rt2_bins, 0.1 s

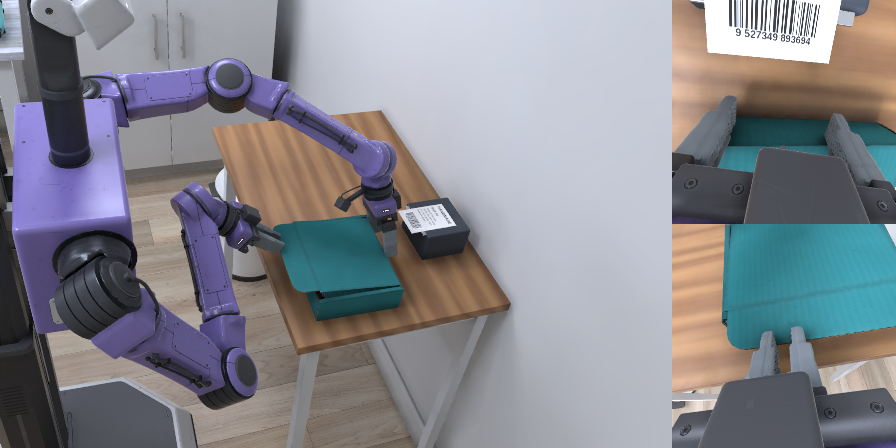R 421 39 90, 80 1 -60, 2 -100 0, 16. L 677 46 50, 20 -20 -96, -3 -98 20, 90. Base. Camera 94 -995 1151, 30 68 -67, 95 -29 13

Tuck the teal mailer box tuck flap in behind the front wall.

0 129 127 128 128 125 128 211 128 128 128 128 128 128 10 128 128 128
